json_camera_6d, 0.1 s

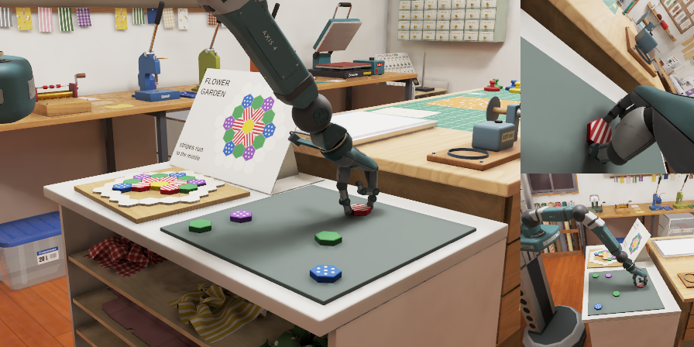R 205 66 1205, 7 97 23, 89 -16 43, 24, tips 15 20 124, 15 73 125, 7 43 70. Base. Camera 399, -1 -97 -25
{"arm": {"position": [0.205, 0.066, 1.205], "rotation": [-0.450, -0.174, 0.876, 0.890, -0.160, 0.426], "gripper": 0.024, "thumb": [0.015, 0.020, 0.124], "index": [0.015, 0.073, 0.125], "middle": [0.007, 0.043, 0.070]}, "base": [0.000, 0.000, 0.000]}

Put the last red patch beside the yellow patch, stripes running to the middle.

{"arm": {"position": [0.205, 0.064, 1.205], "rotation": [-0.450, -0.175, 0.875, 0.890, -0.160, 0.426], "gripper": 0.009, "thumb": [0.015, 0.027, 0.123], "index": [0.016, 0.066, 0.124], "middle": [0.007, 0.043, 0.068]}, "base": [0.000, 0.000, 0.000]}
